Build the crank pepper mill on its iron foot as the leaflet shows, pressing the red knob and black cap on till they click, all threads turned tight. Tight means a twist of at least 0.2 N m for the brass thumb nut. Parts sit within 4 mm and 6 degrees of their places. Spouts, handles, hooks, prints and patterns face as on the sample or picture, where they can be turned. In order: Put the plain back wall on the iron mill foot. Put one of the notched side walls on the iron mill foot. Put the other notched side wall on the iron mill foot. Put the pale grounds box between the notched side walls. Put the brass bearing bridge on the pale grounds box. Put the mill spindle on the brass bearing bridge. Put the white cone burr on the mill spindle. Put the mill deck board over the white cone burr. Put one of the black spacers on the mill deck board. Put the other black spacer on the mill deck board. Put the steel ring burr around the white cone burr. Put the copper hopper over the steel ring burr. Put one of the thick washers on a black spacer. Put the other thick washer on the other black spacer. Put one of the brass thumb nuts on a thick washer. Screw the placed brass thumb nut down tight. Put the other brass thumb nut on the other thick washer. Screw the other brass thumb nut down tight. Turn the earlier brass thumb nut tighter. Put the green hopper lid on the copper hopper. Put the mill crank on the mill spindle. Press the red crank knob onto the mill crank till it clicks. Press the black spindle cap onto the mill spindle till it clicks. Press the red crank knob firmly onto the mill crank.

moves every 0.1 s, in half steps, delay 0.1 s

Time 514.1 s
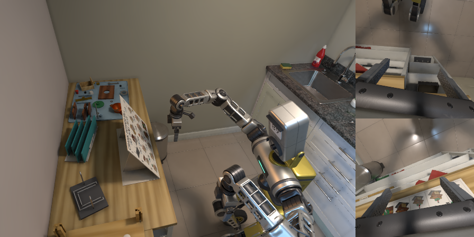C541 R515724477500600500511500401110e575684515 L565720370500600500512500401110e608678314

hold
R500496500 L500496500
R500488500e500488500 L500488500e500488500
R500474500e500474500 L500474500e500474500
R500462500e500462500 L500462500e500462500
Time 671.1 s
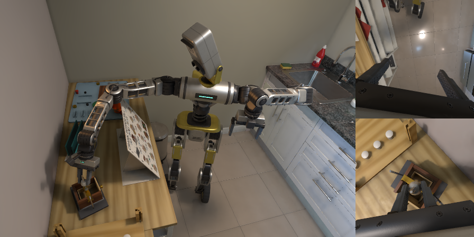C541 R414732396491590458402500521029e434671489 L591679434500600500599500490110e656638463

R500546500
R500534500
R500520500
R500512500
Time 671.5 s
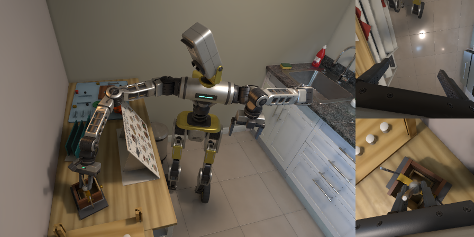C541 R414741396491590458402500521029e435675488 L591679434500600500599500490110e656638463

R500510500
hold
hold
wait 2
R500502500500500500512
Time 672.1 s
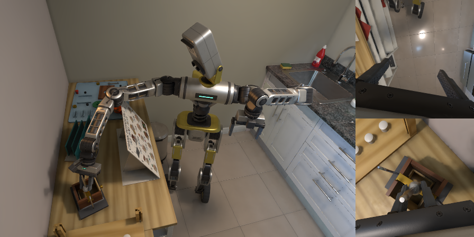C541 R414742396491590457402500521029e435676488 L591679434500600500599500490110e656638463

hold
hold
R500500500
R500486500
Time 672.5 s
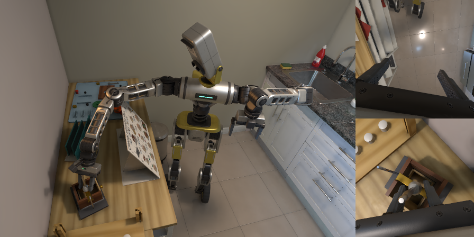C541 R414742396491590457402500521041e435676488 L591679434500600500599500490110e656638463

R500460500e499480506
R500430500e497466510
R502406501
R500398500
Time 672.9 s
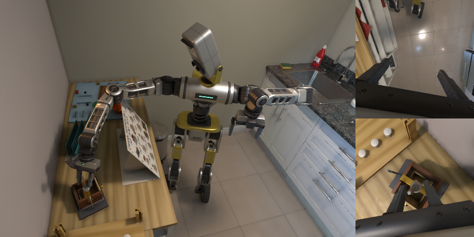C541 R414732396491590457402500521041e434672489 L591679434500600500599500490110e656638463

R500402500
R500420500
R500446500
R501472498
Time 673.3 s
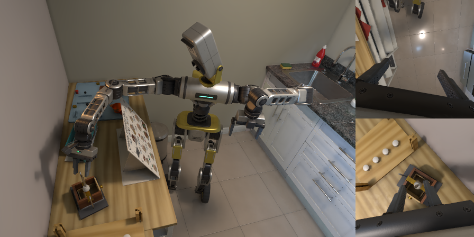C541 R415713396491590457402500521041e434666490 L591679434500600500599500490110e656638463

R501490498
hold
hold
B500500498
B500500491
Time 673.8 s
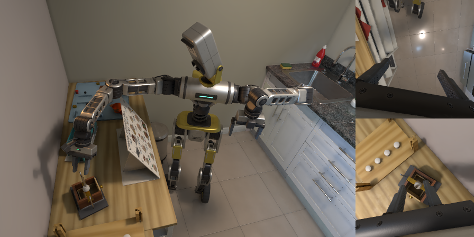C541 R415711396491590457402500521041e434664490 L591679434500600500599500490110e656638463

B500500482
R497500501 B500500472
R496500503 B500500463
L498500499 B500500455
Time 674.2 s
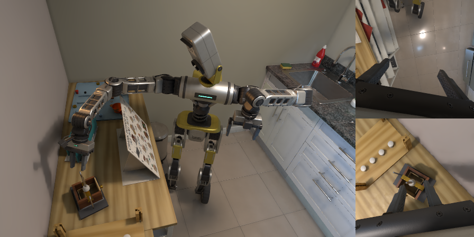C541 R408711403489590458403500526041e433664496 L586679432500600500599500485110e652638459

B500500447
R499500502 B500500440
L497500501 B500500434
B500500428
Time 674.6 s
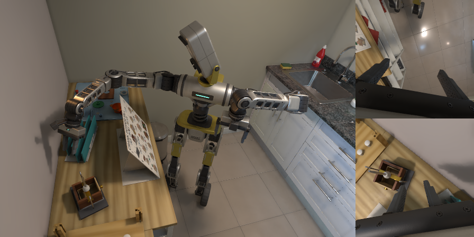C541 R391711427482590460408500540041e429665516 L571679429500600500595500470110e640638445

B500500423
R498500502 B500500420
B500500419
B500500418
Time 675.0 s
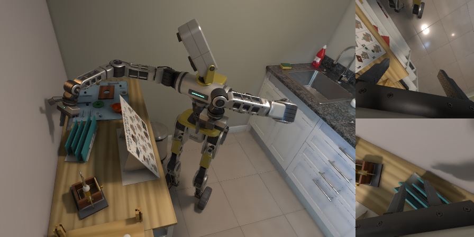C541 R372711467474590465420500560041e429665545 L548679428500600500586500449110e619638428

B500500417
B500500418
B500500421
B500500425
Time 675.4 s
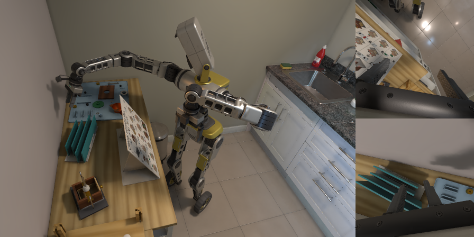C541 R363711515466590472437500577041e437665575 L524679434500600500571500430110e593638416

B500500429
R501500498 B500500434
B500500441
B500500448
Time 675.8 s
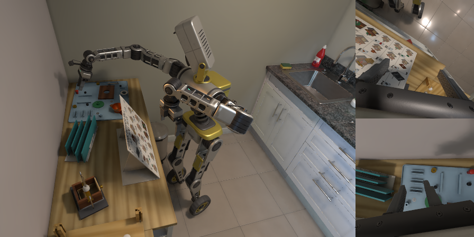C541 R364711556461590480455500589041e450665600 L505679443500600500555500416110e568638411

B500500456
R499500498 L501500497 B500500465
B500500474
B500500483
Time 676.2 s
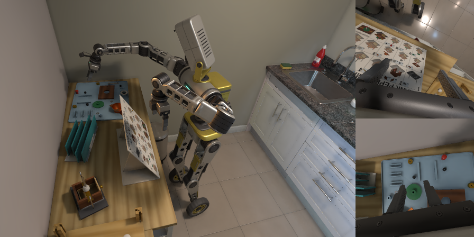C541 R369711582459590485467500594041e460665614 L494679451500600500543500410110e552638411

R500500496 L502500499
hold
hold
hold
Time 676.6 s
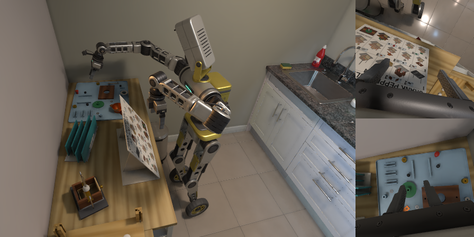C541 R371711587458590487470500595041e463665616 L491679453500600500540500408110e549638411

hold
R503512512
R507526528500502500506
R513546550500506500500
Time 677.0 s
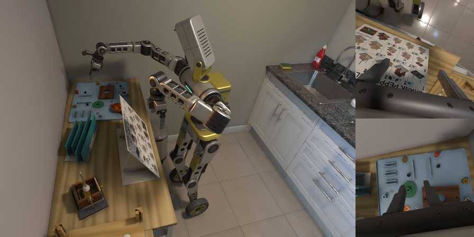C541 R371711588458590487470500595041e463665617 L492679452500600500540500409110e549638411

R516560567498508501522
R519570575498508501500
R520572577501506502507
R521572576501506502500
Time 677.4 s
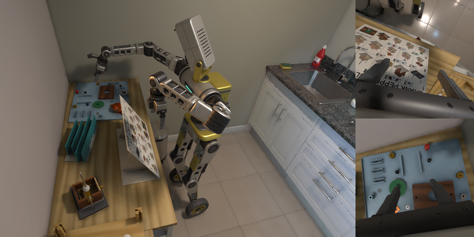C541 R374723600457590488475501597069e468670624 L492679453500600500540500409110e549638411

R520570577500508500500
R520570577500508500500
R519572575501508502500
R518572570499506503500
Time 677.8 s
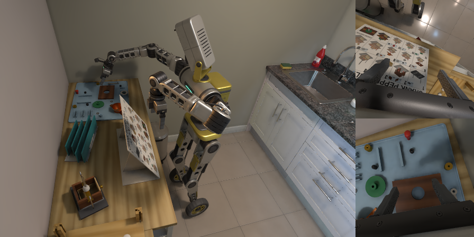C541 R379738617456590491480500598076e473675629 L492679453500600500540500409110e549638411

R516568558498506501500
R509548534500504500500
R502526511
R500510500
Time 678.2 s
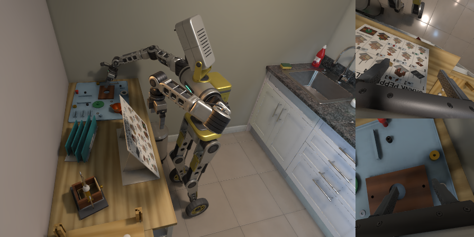C541 R382752629455589492484500599076e474679631 L491679453500600500540500409110e549638411

hold
hold
R500510500
R500520500
